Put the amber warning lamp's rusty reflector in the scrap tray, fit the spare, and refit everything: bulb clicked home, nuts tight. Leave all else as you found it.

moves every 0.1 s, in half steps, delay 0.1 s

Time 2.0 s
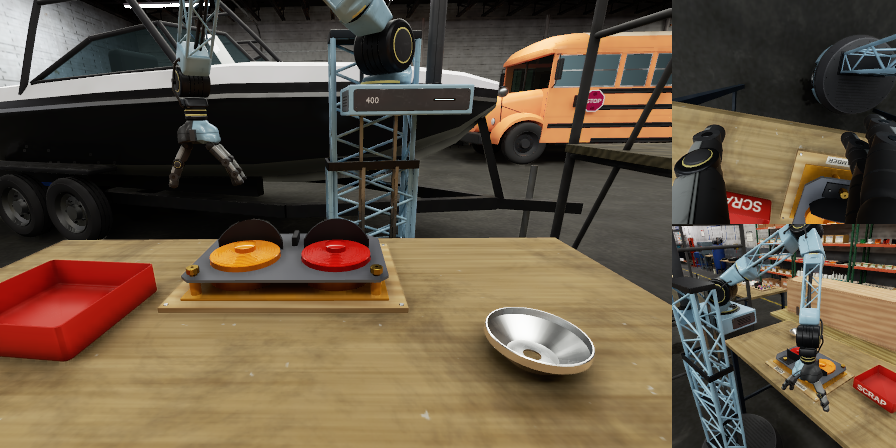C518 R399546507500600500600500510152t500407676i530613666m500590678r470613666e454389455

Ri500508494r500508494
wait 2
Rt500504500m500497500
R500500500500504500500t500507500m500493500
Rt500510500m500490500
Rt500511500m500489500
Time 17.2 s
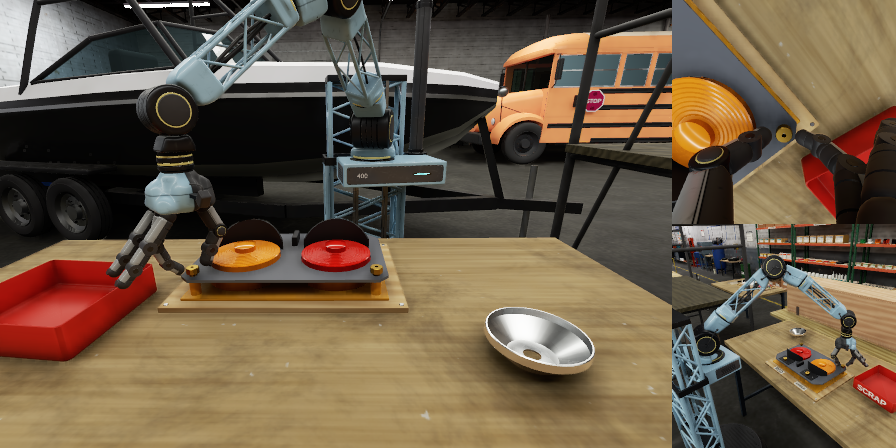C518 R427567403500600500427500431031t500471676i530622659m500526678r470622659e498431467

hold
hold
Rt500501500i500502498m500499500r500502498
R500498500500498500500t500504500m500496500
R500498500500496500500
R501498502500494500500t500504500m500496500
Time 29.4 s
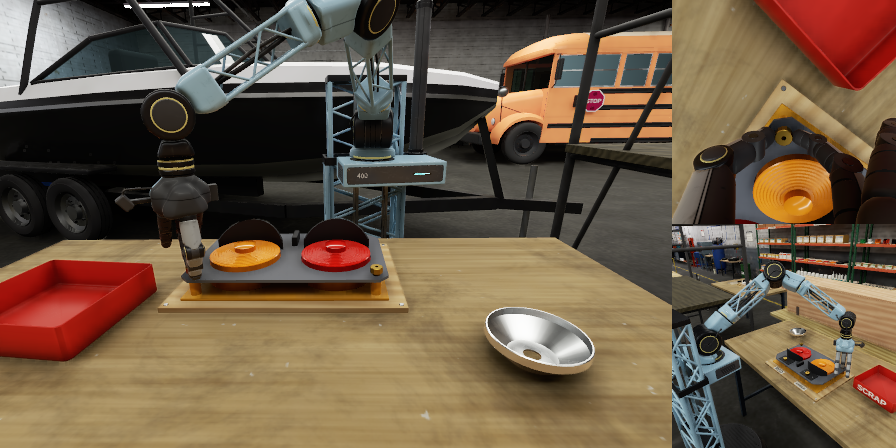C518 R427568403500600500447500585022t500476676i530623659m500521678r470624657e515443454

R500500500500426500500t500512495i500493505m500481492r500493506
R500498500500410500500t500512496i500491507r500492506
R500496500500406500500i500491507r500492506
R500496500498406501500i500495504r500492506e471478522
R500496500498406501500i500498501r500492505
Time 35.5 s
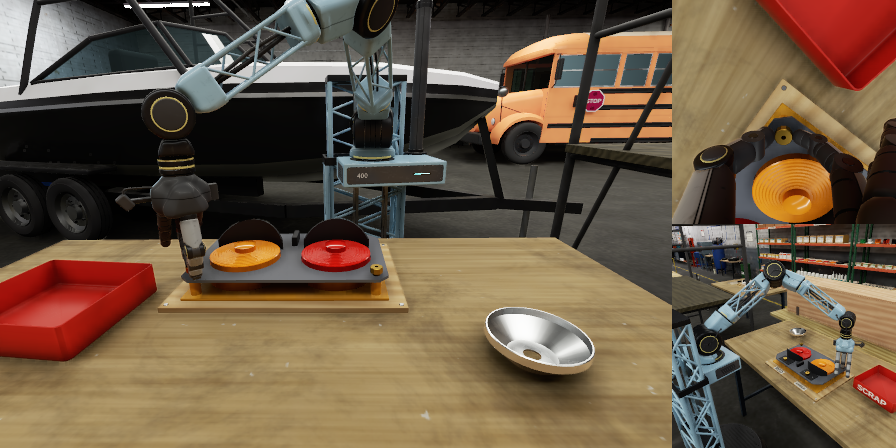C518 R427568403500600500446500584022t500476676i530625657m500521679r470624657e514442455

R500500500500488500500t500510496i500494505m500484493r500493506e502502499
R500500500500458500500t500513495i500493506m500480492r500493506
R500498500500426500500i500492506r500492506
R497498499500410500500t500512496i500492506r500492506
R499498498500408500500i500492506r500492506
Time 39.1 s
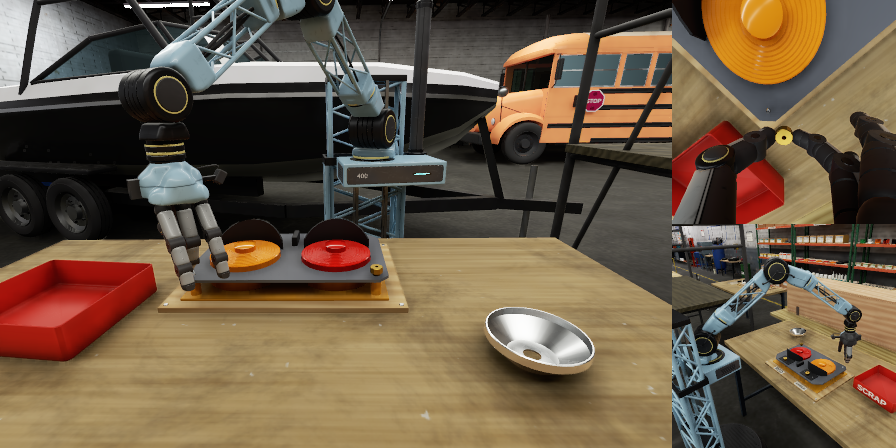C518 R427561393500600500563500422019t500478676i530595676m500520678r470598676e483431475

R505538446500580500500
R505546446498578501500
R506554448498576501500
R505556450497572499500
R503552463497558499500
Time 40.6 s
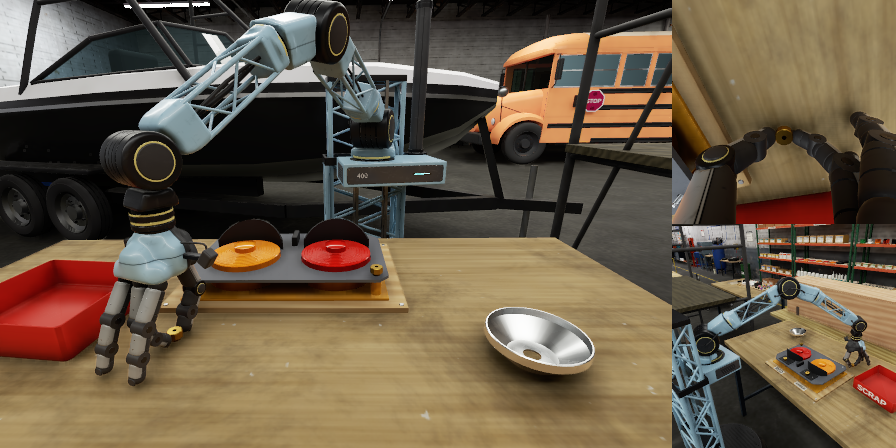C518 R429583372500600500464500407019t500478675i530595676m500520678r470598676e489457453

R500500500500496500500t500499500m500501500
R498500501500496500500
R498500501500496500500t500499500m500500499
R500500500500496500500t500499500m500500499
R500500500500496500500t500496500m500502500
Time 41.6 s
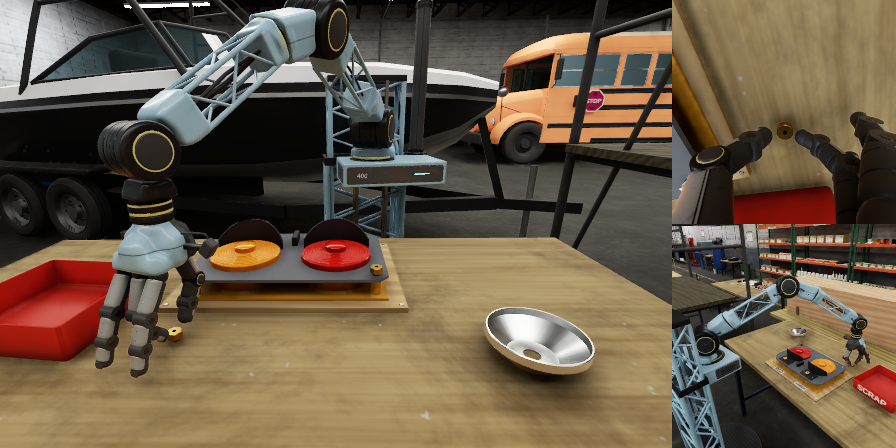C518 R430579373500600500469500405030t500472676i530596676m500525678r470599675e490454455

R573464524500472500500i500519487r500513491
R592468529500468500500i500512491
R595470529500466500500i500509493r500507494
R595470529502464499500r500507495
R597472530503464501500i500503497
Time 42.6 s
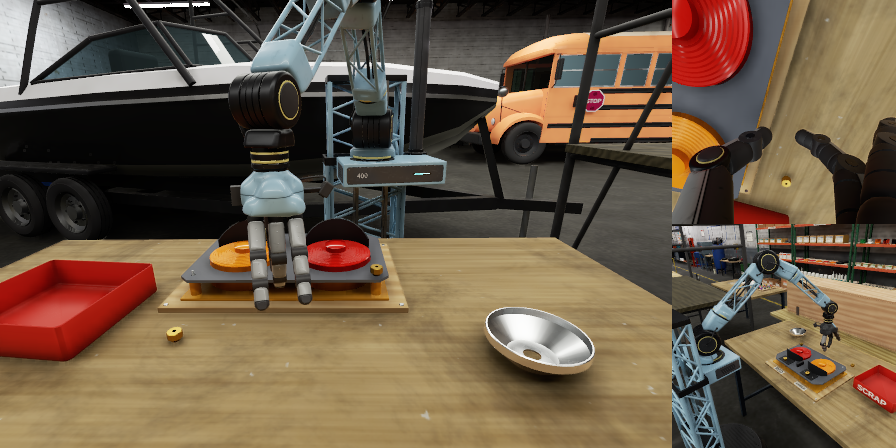C518 R474563387500600500526500403030t500472676i530622660m500525678r470623659e512423471

R598492532502464499500
R598494532502464499500
R600496531502464499500
R597494530502466499500
R589494528500468500500
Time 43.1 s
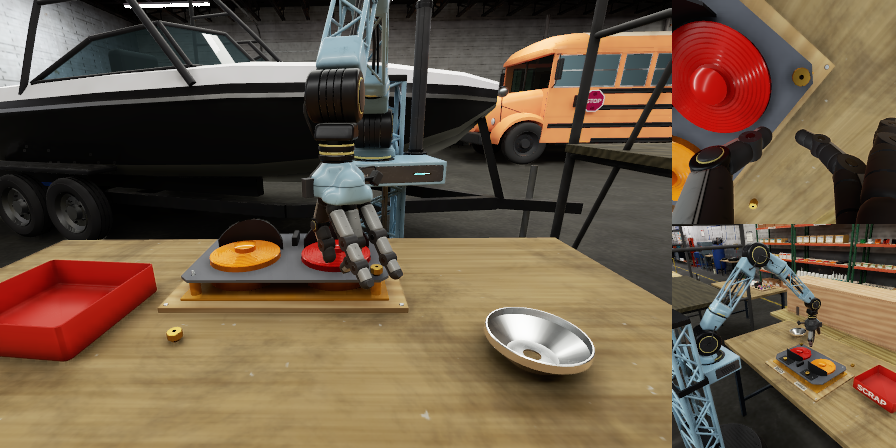C518 R501562395500600500556500417030t500472676i530622660m500525678r470624657e521415479

R572496522500474500500
R552498517502480499500
R528498509
R508500502
hold
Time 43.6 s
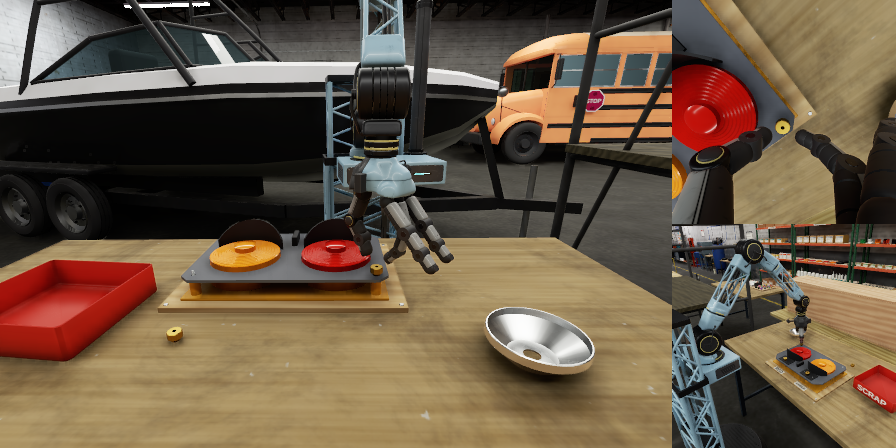C518 R518561400500600500573500431030t500472676i530622660m500525678r470624657e526411483

hold
R497516499500506500500
R496532500500510500500
R497538499
R498530501
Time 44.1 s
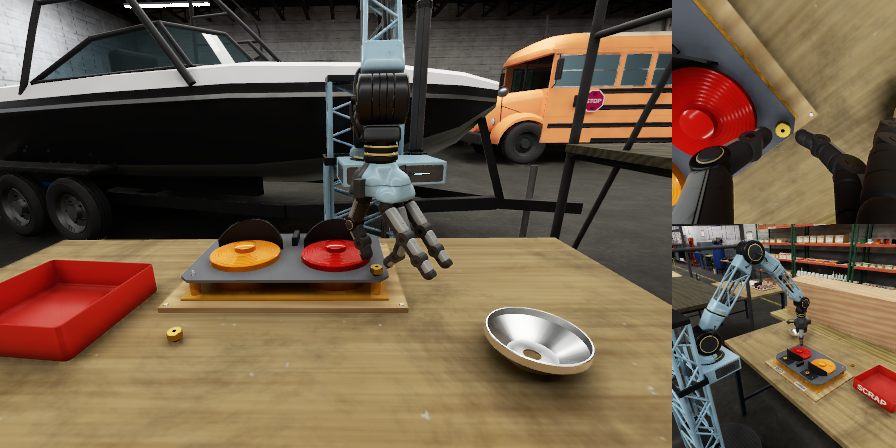C518 R517564400500600500570500428030t500472676i530622660m500525678r470624657e526412481

R499516503
hold
R500500500
hold
Rt500501500i500503497m500498500
Rt500505500m500495500
R500498500500498500500
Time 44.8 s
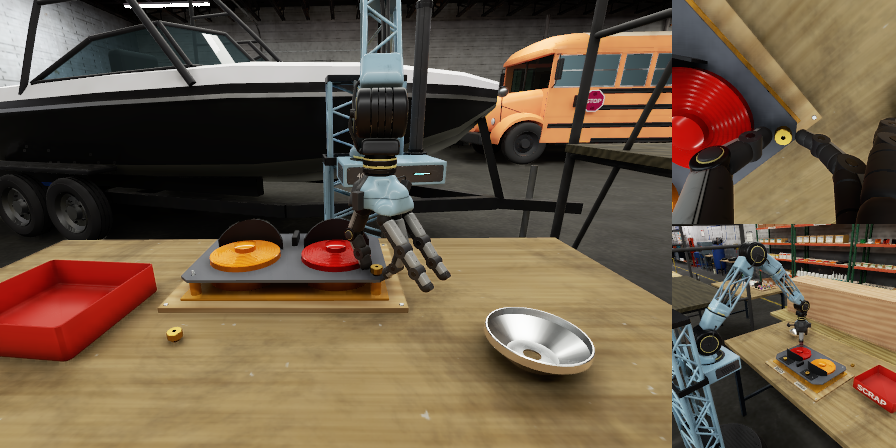C518 R517569400500600500569500428030t500472676i530622660m500525678r470624657e526414479

R500498500500496500500m500495500
R500500500500496500500t500499500m500499500
R500500500500496500500t500506498i500502498m500491497r500499501
R500500500500488500500t500512495i500498501m500481492r500495504
R500500500500456500500t500517494i500495504m500475489r500491507
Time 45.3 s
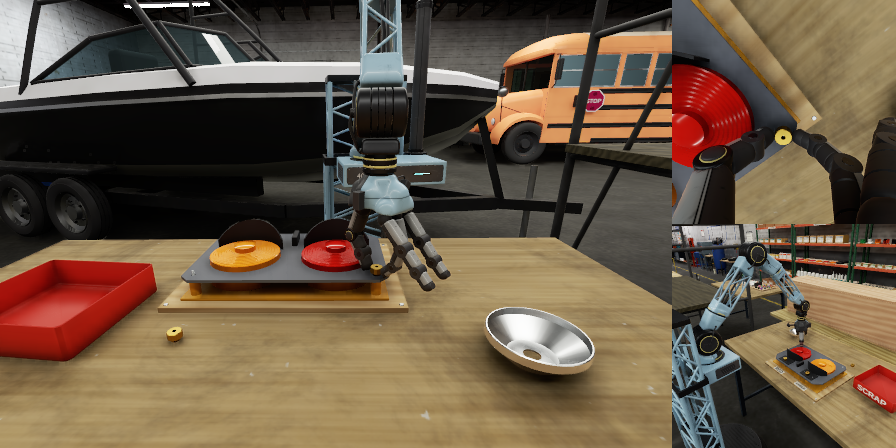C518 R517568400500600500571500430022t500475676i530621660m500521678r470624657e525414479

R500500500500422500500t500516494i500493505r500492507e470500504
R498498501500404500500t500517494i500495504r500492506
R498498501500400500500i500496502m500477490r500492506
R500498500500400500500i500499501r500492505
R500498500500402500500m500476490r500492505
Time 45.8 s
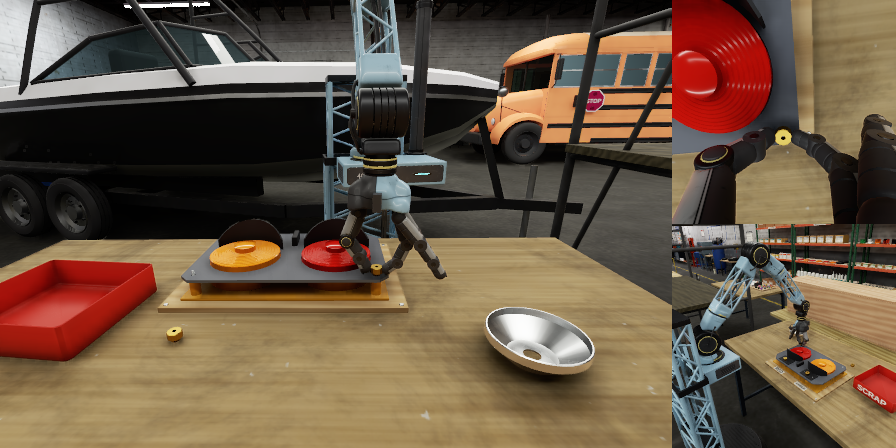C518 R517569401500600500600500491018t500477675i530609669m500519677r470613667e517415479

R500498500500402500500i500496503r500492505
R500498500500408500500i500498501r500492505
R500498500500442500500
R500498500499478498500
hold
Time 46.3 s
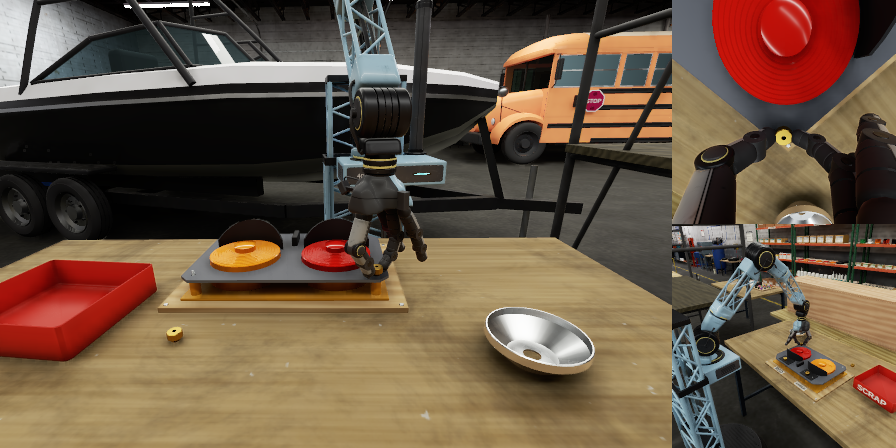C518 R517569401500600501576500565018t500478675i530604673m500519677r470601674e506416480

hold
hold
hold
R500498500498504501500t500508497i500503498m500487495
Rt500501500i500501500m500499500
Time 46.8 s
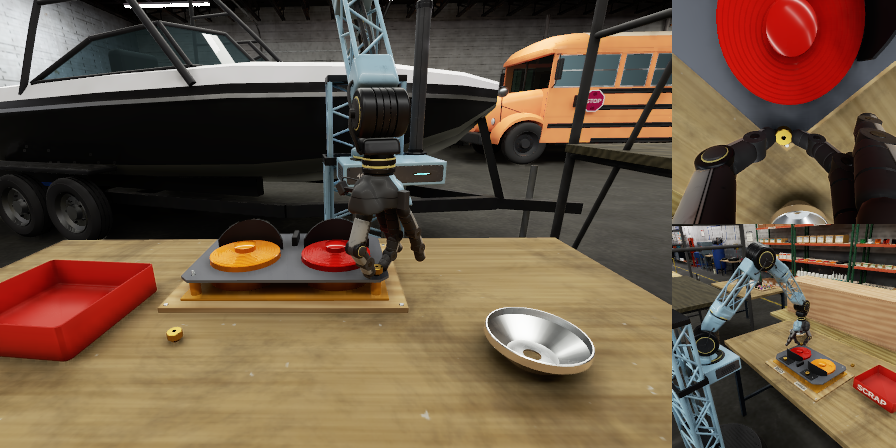C518 R517569401501600500575499566018t500478675i530603674m500519677r470600675e505416481

R500498500500504500500t500499500m500501500
R500498500500504500500
R500498500501500502500t500499499m500500499
R501494502501494502500m500501500r500502499
Rt500498500i500501499m500502500r500503498
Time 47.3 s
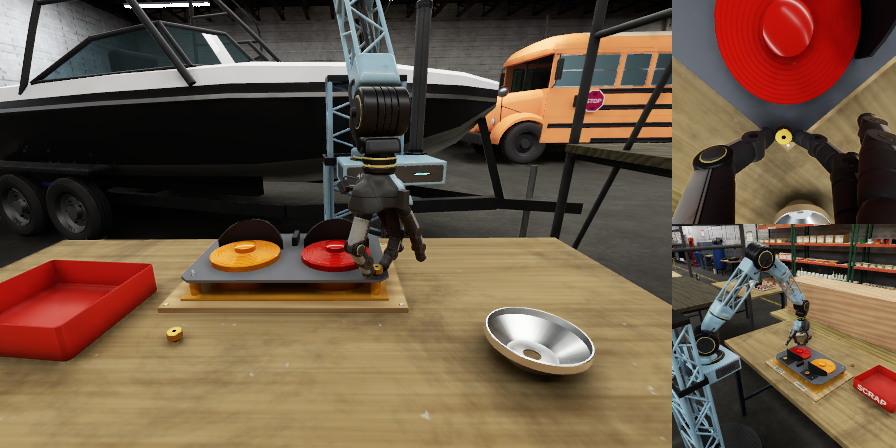C518 R517568401500600500576500565023t500475675i530603673m500522678r470600675e506416481

Rt500498500i500501500m500502500
R500500500i500506496m500502500r500507496
Ri500514491r500514491
R501500497m500501500r500515490
R511500484i500512491m500501500r500512491
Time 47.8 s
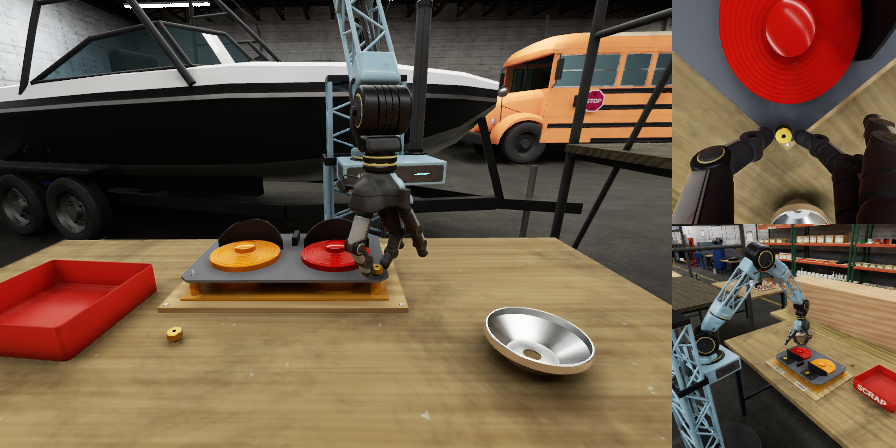C518 R517568401500600500575500566027t500474675i530611668m500524678r470611668e506416481

R516500469i500510492r500509492
R498500462r500507494
R476500468i500505496r500506495
R478500499499500498500
R496500528t500499501
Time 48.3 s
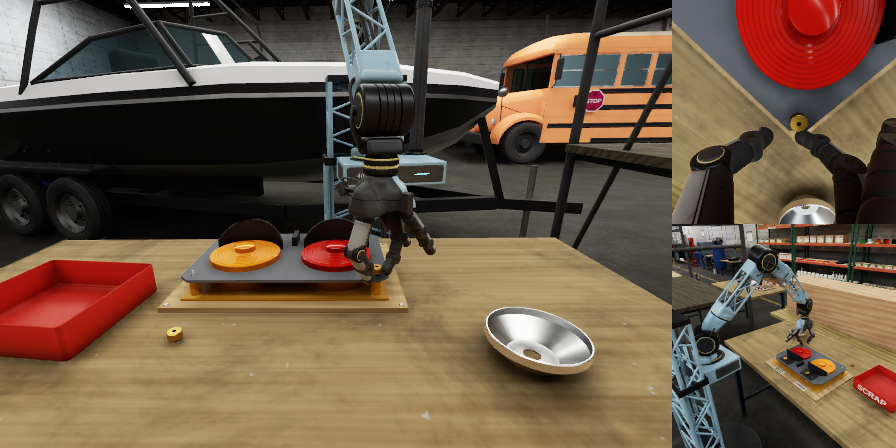C518 R516568393500600501575500566030t500473675i530623658m500527678r470624657e506419477

R491498540
R477500535i500502498
R460502519m500496499
R458500509m500494499
R483500517m500492499
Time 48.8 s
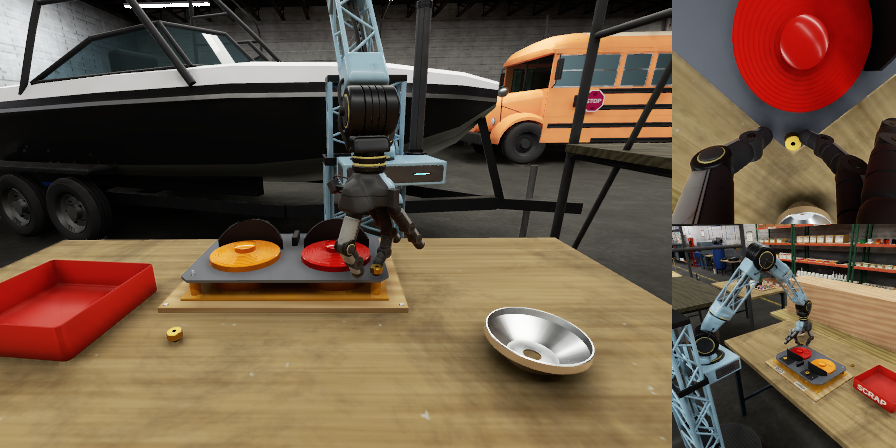C518 R512568401501600500575500566035t500472676i530623659m500531679r470625657e503416481

R518500534m500491499
R548498541i500503497m500496500e535478516
R553498534m500501500
R530500503
R507500473
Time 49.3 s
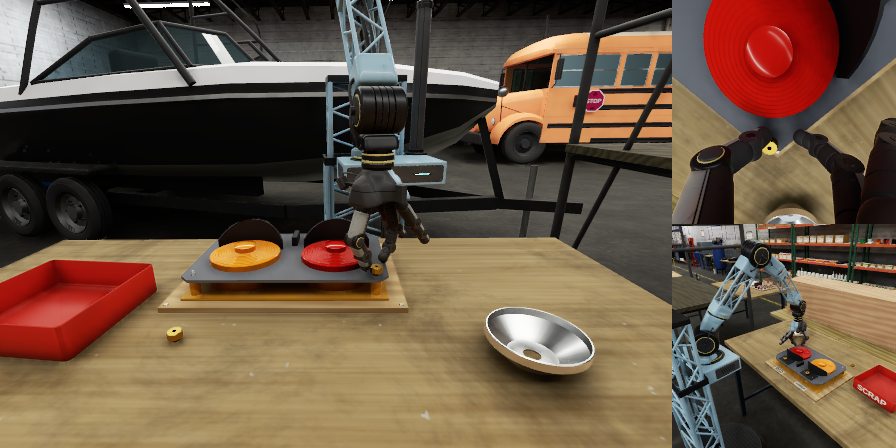C518 R518567408500600500575500566029t500471676i530622659m500523678r470625657e507412485

R512502458t500502499
R528502462
R543502481t500504499
R545502494t500507499
R517502485t500508498
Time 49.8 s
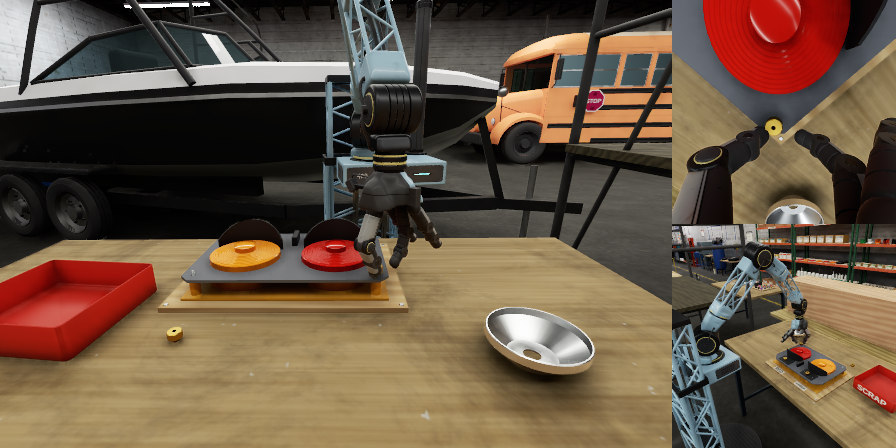C518 R523567401500600500575500566033t500468677i530622659m500525678r470625657e509415481

R480502467t500509498
R452502459t500503499
R447500466t500499500
R471498499t500498501
R493498527
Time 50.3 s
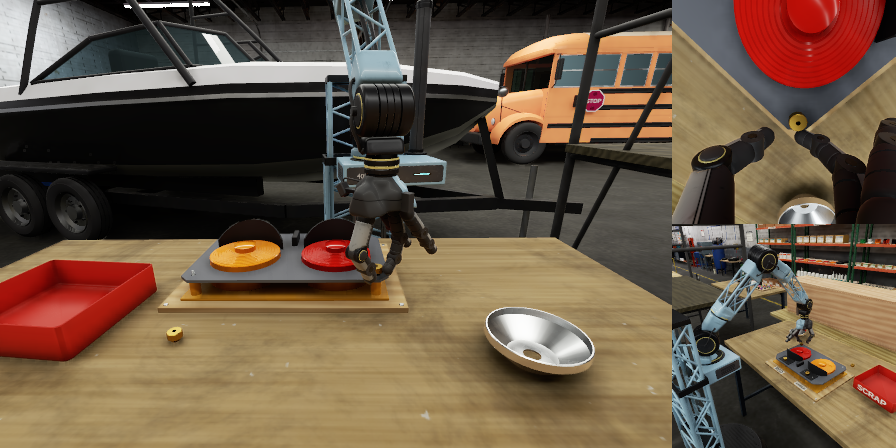C518 R516568394501600500575499566028t500475675i530622659m500526678r470625657e506419477

R491500540
R475500536t500499500
R460500519
R458500509m500495499
R484500519m500492498
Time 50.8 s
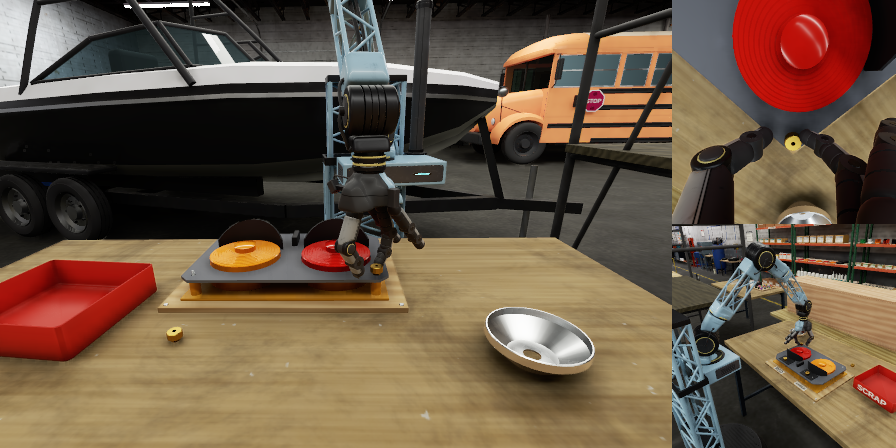C518 R512568401501600500575500566035t500473676i530622659m500531679r470625657e504416481

R518500534m500491498
R546500542m500496499
R552500532m500501500
R529500501
R507500473
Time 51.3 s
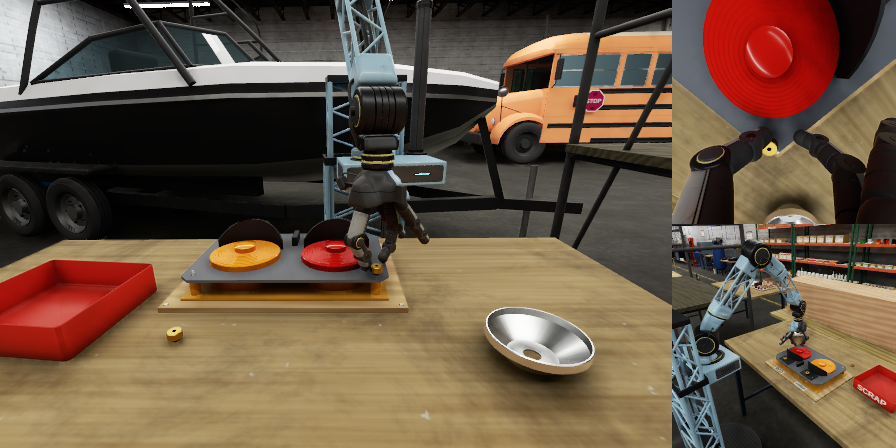C518 R518568408500600500575500566030t500470676i530622659m500524678r470625657e507413485

R513500460t500503500
R526500466
R544500480t500505499
R544502492t500507498
R517502485t500509498
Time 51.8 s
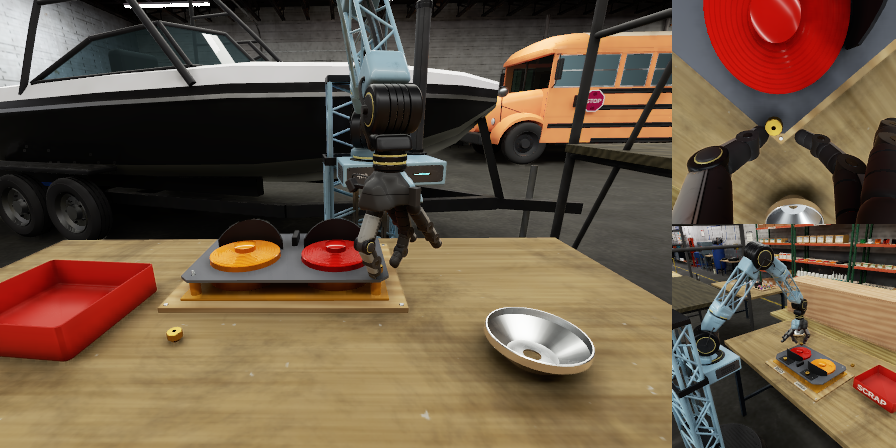C518 R523567400500600500575500566034t500467677i530622659m500525678r470625657e509415481

R481502469t500509498
R452502459t500503499
R447500466t500499500
R468500498
R493498527
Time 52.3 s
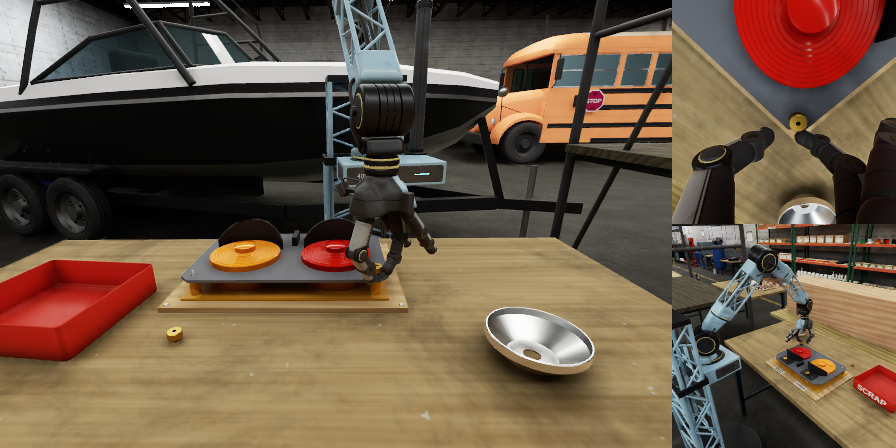C518 R516568394501600500575499566028t500475675i530622659m500526678r470625657e506419477

R491500540m500499500
R476500538m500498500
R460500519
R459500506m500494499
R486500515
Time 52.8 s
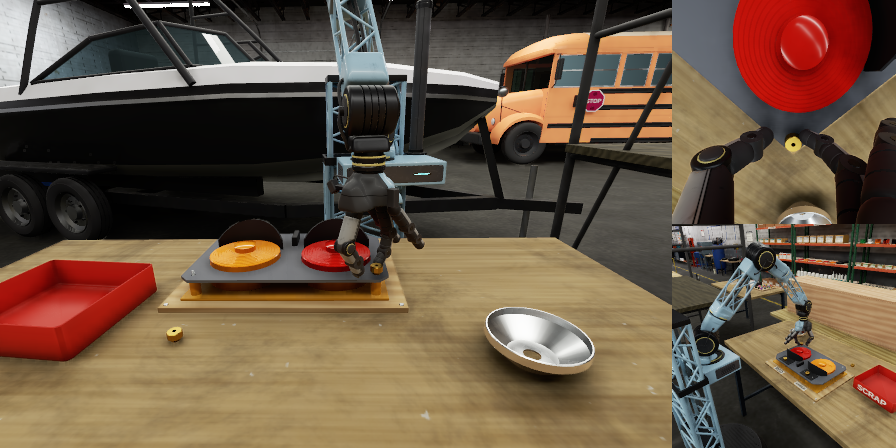C518 R512568401501600500575500566034t500474675i530622659m500531679r470625657e503416482

R520500525m500490498
R541500510m500496499
R539500484m500501500
R523502479
hold
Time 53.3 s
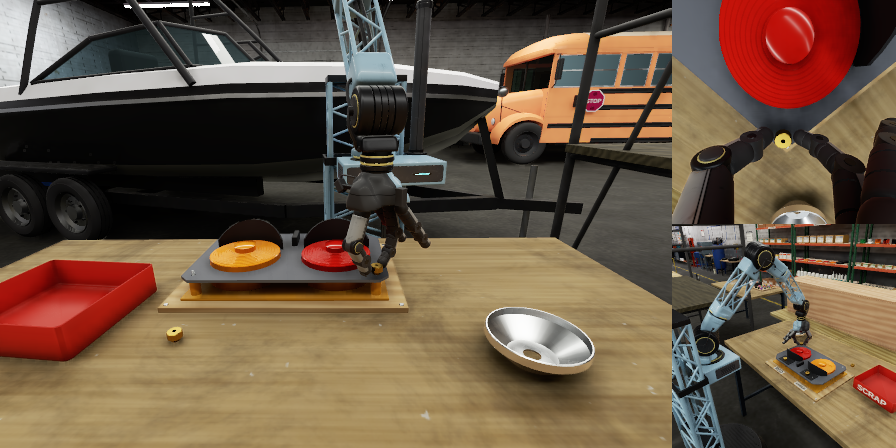C518 R517568401500600500575500566026t500474675i530622659m500523678r470625657e505415482

hold
hold
R499500498500542500500
R499500498500582500500
R502498499500598500500
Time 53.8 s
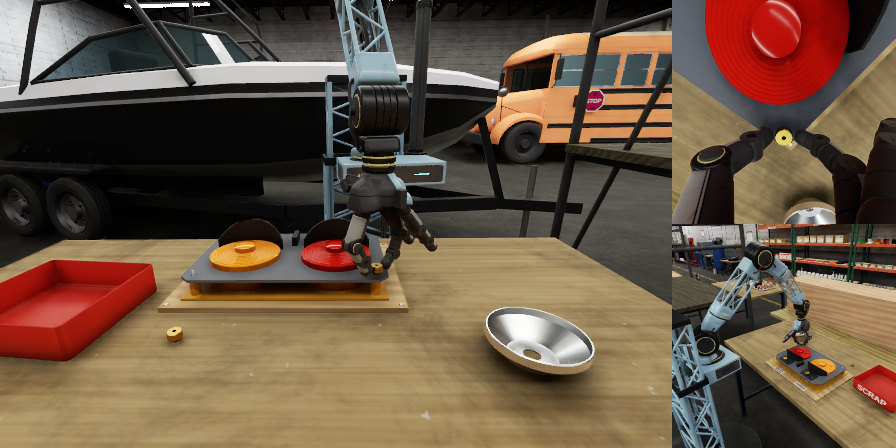C518 R517568401500600500587500549028t500474675i530622659m500525678r470625657e507416481

R500500500500600500500e552492494
R500500500500600500500
R502500499500600500500
R500500500500600500500
R500498500500600500500
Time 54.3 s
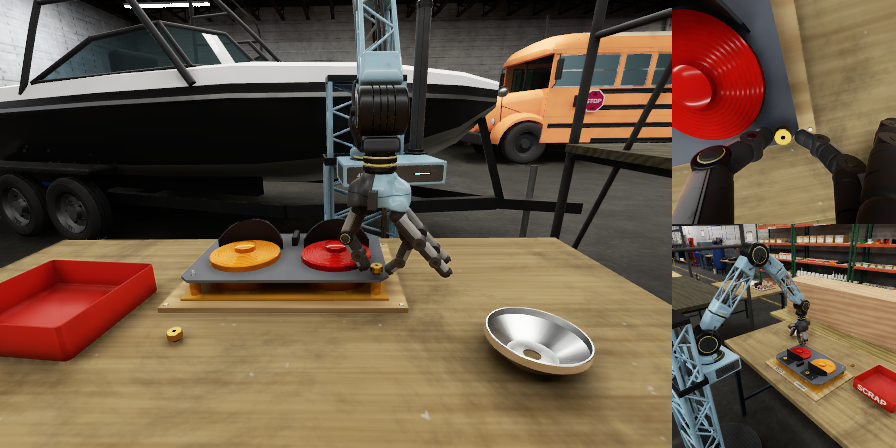C518 R517568400500600500591500459028t500474675i530622659m500525678r470625657e520414480

R500500500500600500500
R500500500500598500500
R498500501499598498500
R500500500499600498500
R500500500500600500500
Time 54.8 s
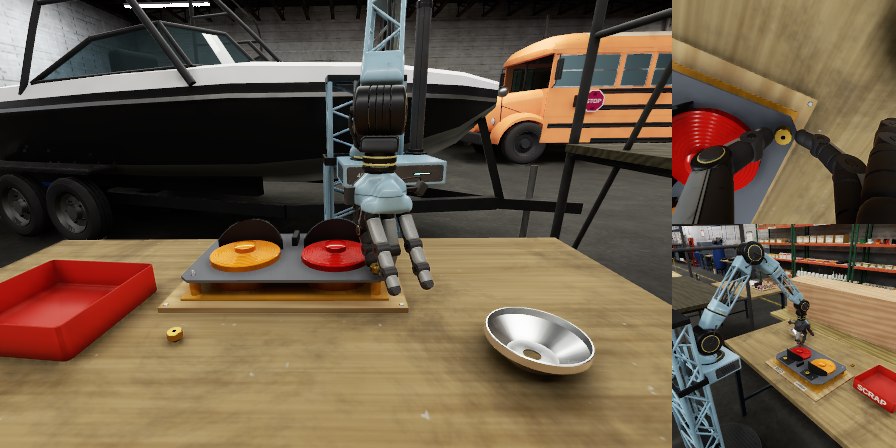C518 R517568400500600499522499402028t500474675i530622659m500525678r470625657e531414479

R500500500502600499500
R501500502500598500500e552510494
R498500501500598500500
R501500502500600500500
R498500501500600500500
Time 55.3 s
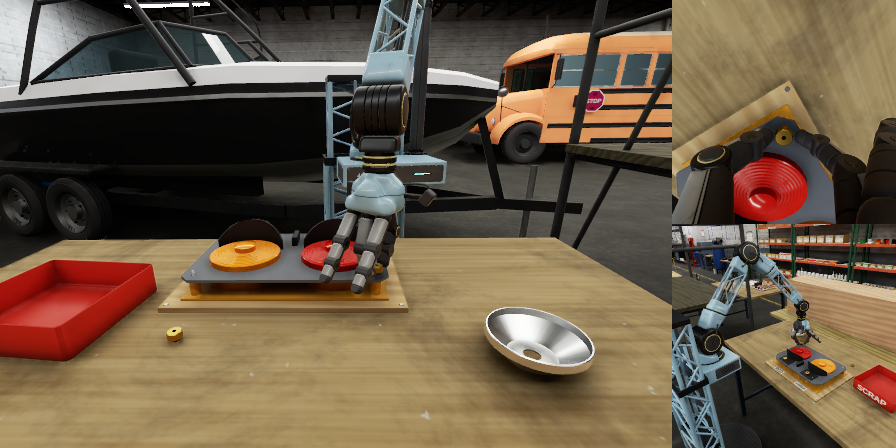C518 R517567400500600500435500424028t500474675i530622659m500525678r470625657e544416477

R500500500500590500500
R502500499500554500500
R500502500
hold
hold
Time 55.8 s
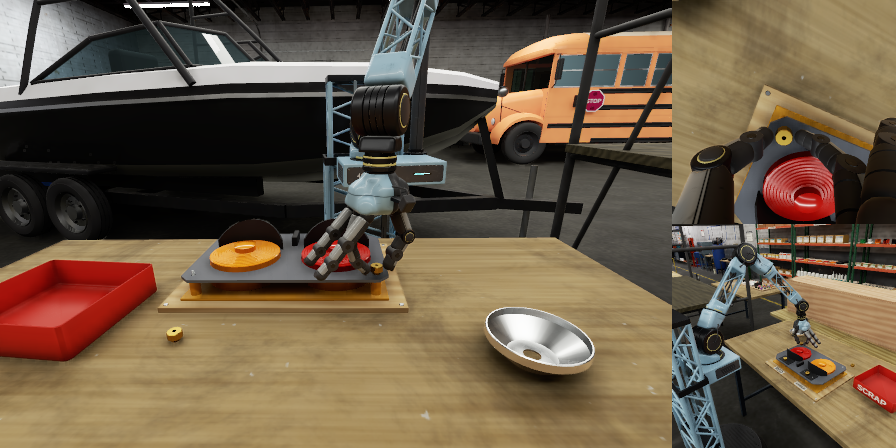C518 R517568400500600500405500467028t500474675i530622659m500525678r470625657e552418476

R500500500500498500500t500501500i500502498m500499500
R500502500500496500500t500504500m500496500
R500502500500494500500
R500500500500494500500t500504500i500503497m500496500
R500498500500496500500t500501500m500499500
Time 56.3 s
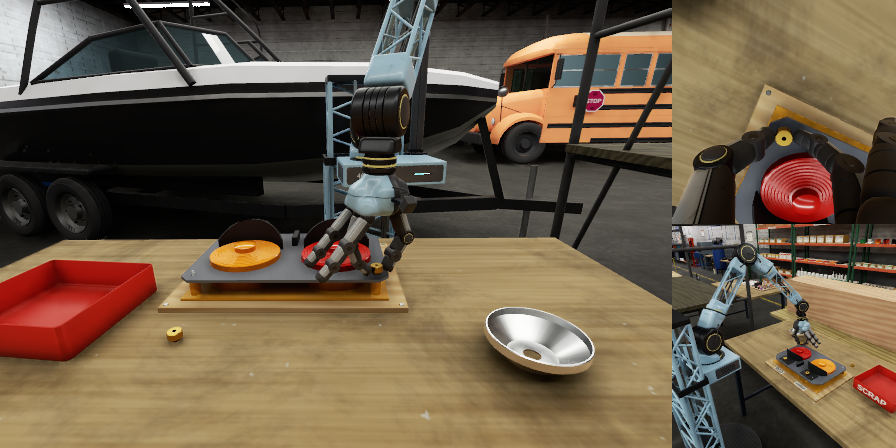C518 R517568400500600500407500464022t500476675i530621660m500522678r470625657e552418476

R500500500500490500500t500505498i500502498m500492497r500498502
R500500500500456500500t500510497i500498502m500484494r500494505
R500498500500418500500t500512495i500494505m500480492r500491508
R500498500500402500500t500511496i500492506r500491507
R500498500500400500500t500512496i500492506m500481493r500492506
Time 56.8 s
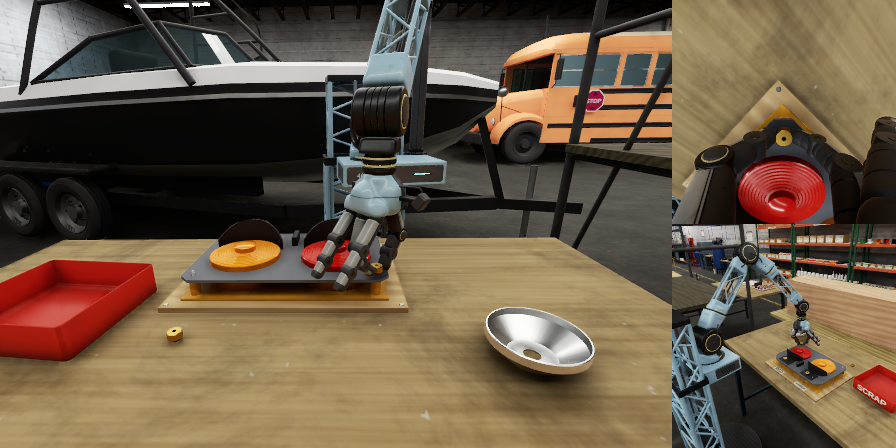C518 R517568400500600500429500429018t500478675i530617663m500519677r470618663e547417477

R500498500500400500500i500493505r500492506
R500498500500398500500i500494504r500492505
R500498500500398500500i500495503r500492505e461494505
R500498500500400500500
R500498500500400500500i500496502r500494503
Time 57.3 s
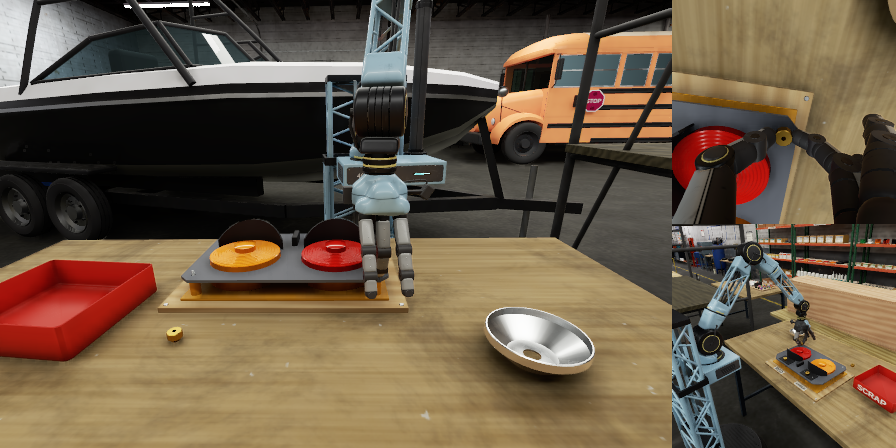C518 R517568400500600500516500401018t500478675i530607671m500519677r470606671e535415478

R500498500500400500500i500495502r500494503
R500498500500400500500
R500498500500400500500i500495503r500495503
R500498500500400500500i500494503m500482493r500495502
R500498500500400500500
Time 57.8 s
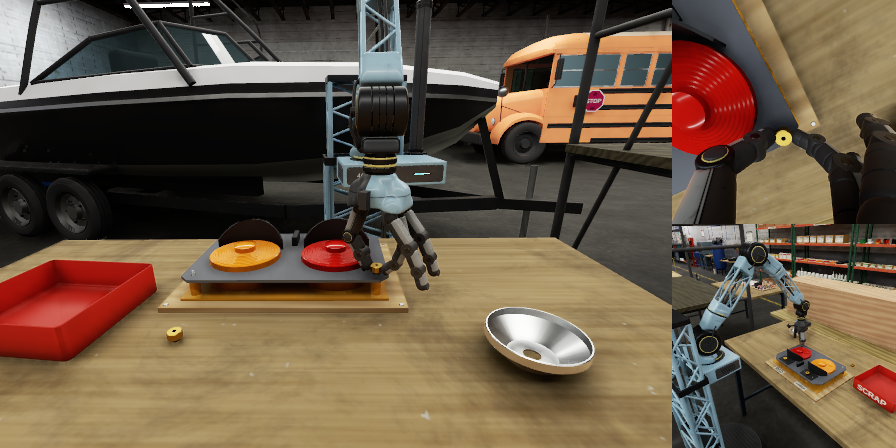C518 R517568401500600500589500454018t500478675i530601674m500519677r470599675e523414479

R500498500500400500500
R500498500500400500500t500513495i500497501r500498501
R500498500500400500500
R500498500500400500500
R500498500500400500500
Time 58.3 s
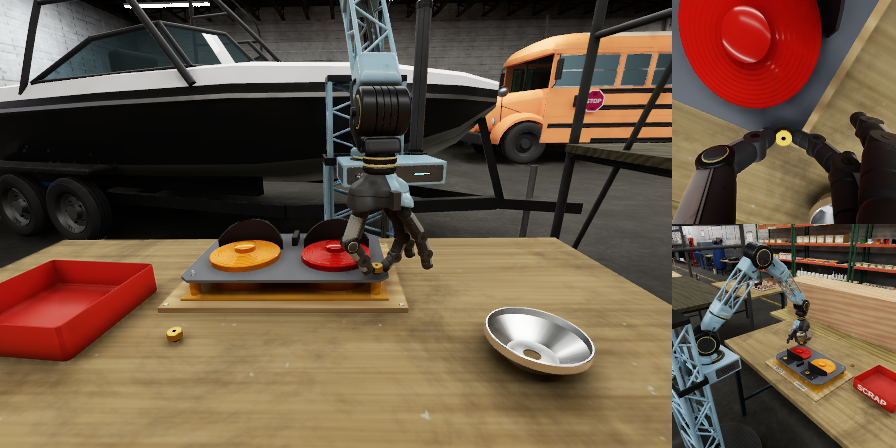C518 R517568401500600500590500544018t500478675i530595676m500519677r470595676e511415480

R502496499500412500500
R502492499499450498500
R502490499499484498500
hold
hold
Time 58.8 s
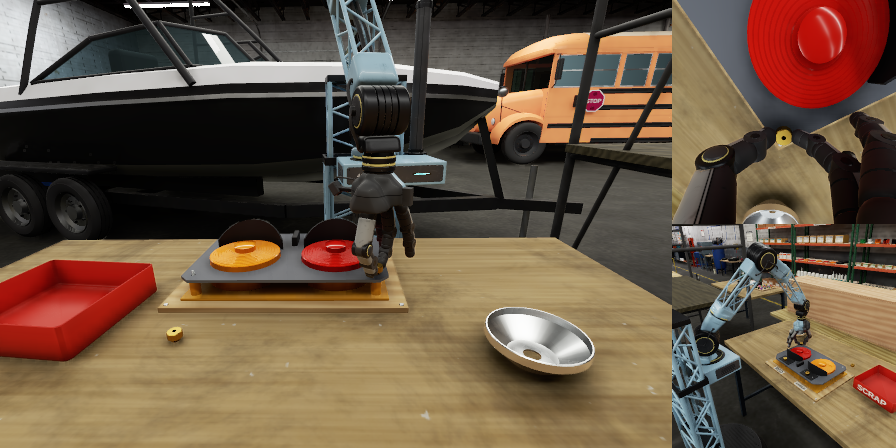C518 R517568401500600501556499583018t500478675i530594676m500519678r470594677e502417481

R502494499498504501500t500508497m500488495
R502498499t500502499m500497499
R502498499500506500500t500499500m500501500
R500498500500512500500
R500498500500546500500t500499500m500501500e531492500
R501498502500582500500t500499500
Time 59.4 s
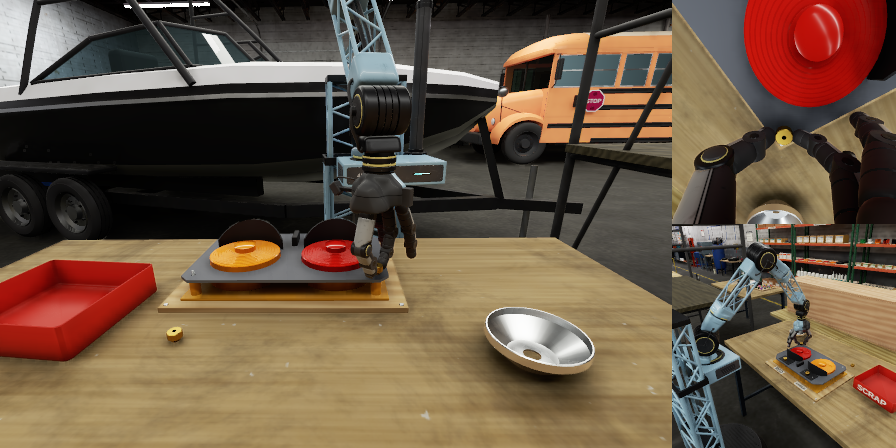C518 R517568400500600500560500580021t500477675i530594676m500521678r470594677e503417481

R503500501500598500500t500496500m500502500
R501502502500600500500
R498500501500600500500
R500498500500600500500i500504498m500502500r500504498
R500500500500600500500i500516492r500516491
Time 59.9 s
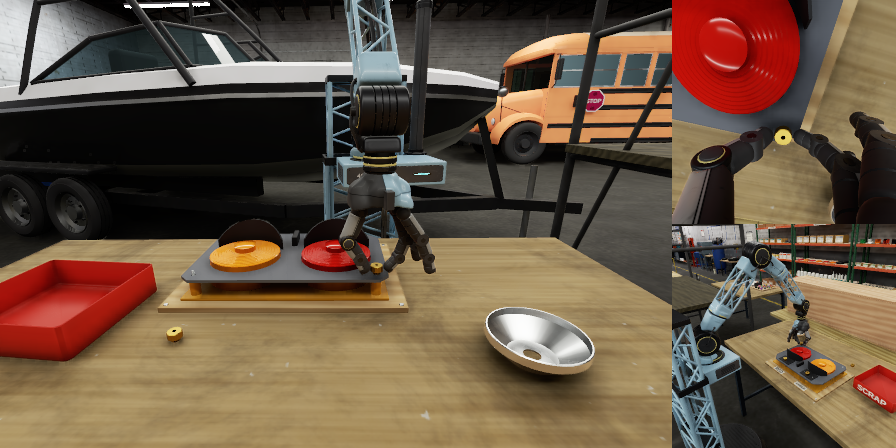C518 R517568401500600500600500507027t500473676i530594676m500523678r470594677e515414480

R500500500500600500500i500517491r500517491
R500500500502600499500i500516490r500516490
R500500500501600497500i500514490r500515489
R498500501500594500500i500513490r500513490
R500498500500558500500i500510492r500510492
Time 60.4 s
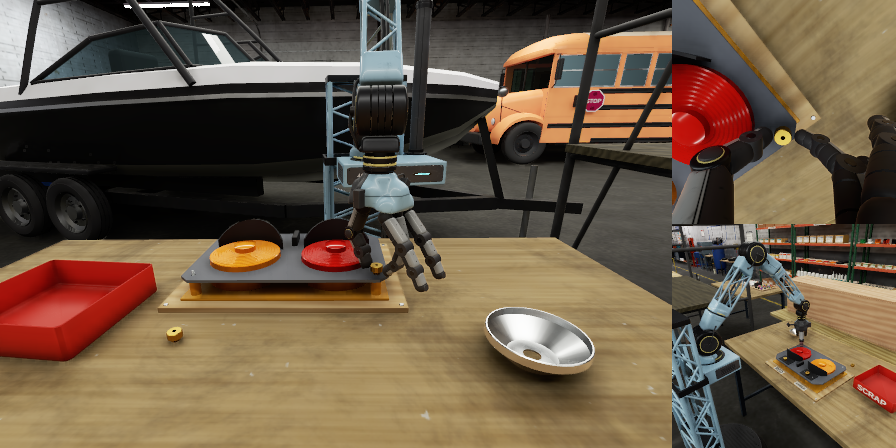C518 R517568400501600500565500424028t500473676i530614665m500525678r470614665e526414479

R503500501500520500500i500506495r500506495
hold
hold
Rt500501501m500498500
R500500500500496500500t500504501m500494500
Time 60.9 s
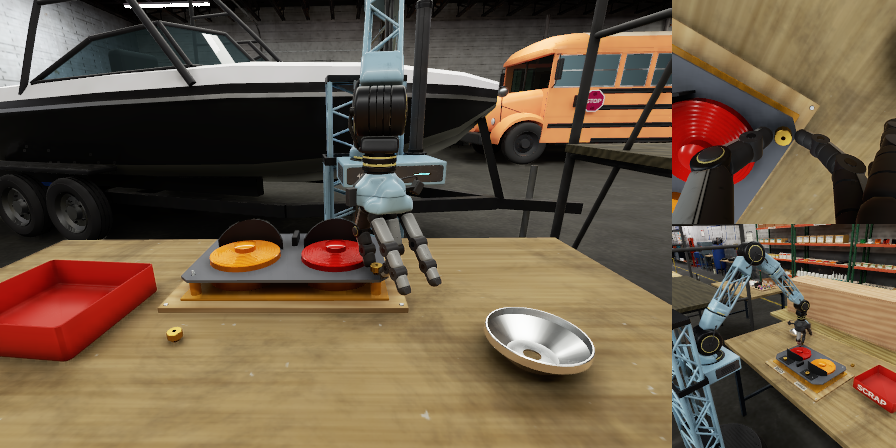C518 R517568400500600500543500410028t500473676i530625657m500525678r470624657e530414479

R500500500500494500500t500504500
R500500500500494500500t500506500
R500500500500496500500t500504499m500495498r500499501
R500500500500488500500t500509497i500496503m500488495r500495505
R500500500500454500500t500513495i500493506m500480492r500493506
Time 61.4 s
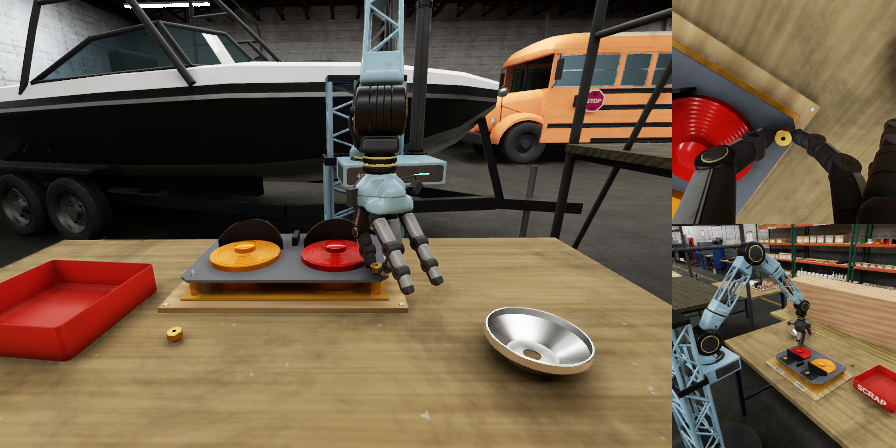C518 R517568400500600500546500411021t500476676i530625657m500520679r470624657e529414479

R500500500498418501500i500493506m500481492r500493506
R500498500498398501500t500514495i500492506m500480492r500492506
R500498500501396502500i500492506r500492506e460500503
R499498498501398502500i500492506r500492506
R499498498500400500500i500492505r500492505
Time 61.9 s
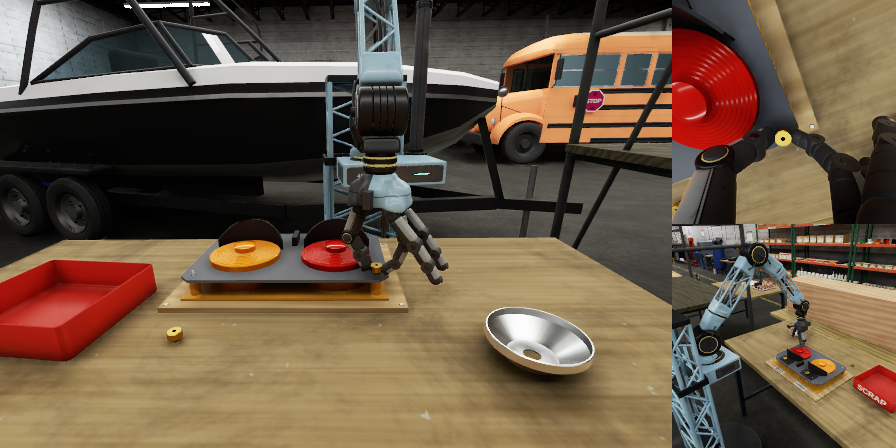C518 R517568401500600500593500463018t500477676i530614665m500518677r470614665e520414480

R500498500500400500500i500492505r500492505
R499498498500400500500i500492505r500493504
R499496498500400500500i500492505r500493504
R499496498500402500500
R502496499500414500500i500496502r500495502
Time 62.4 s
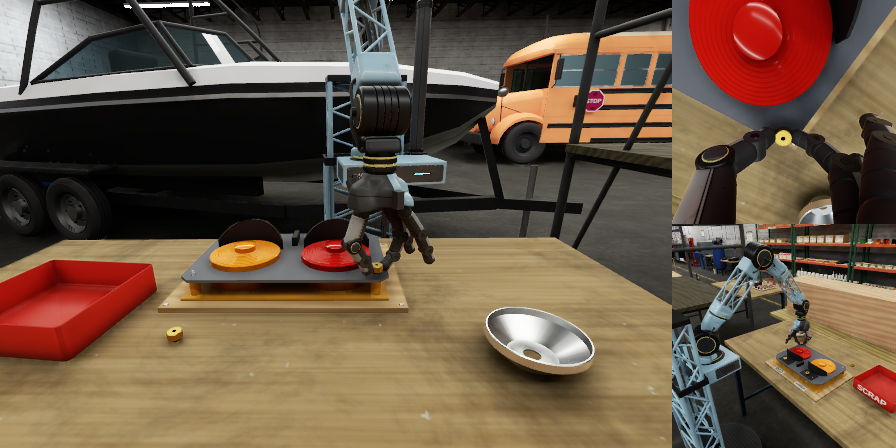C518 R517568401500600500585500553018t500477676i530603673m500518678r470603673e508415481

R502494499500450500500
R500494500499484498500r500497501
R500496500i500499500r500496502e505496504
hold
Ri500498501
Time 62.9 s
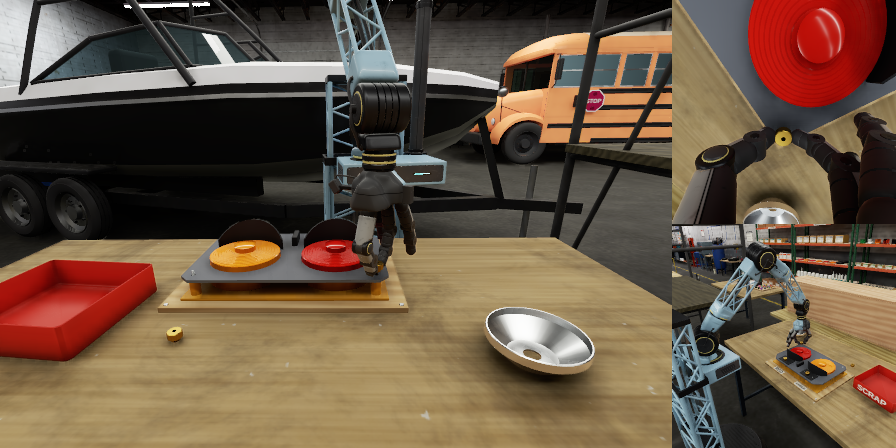C518 R517567401500600500557500582018t500477676i530599675m500518678r470597675e503416482

Ri500497501
hold
R500498500
R500484500500502500500
R498466497500506500500
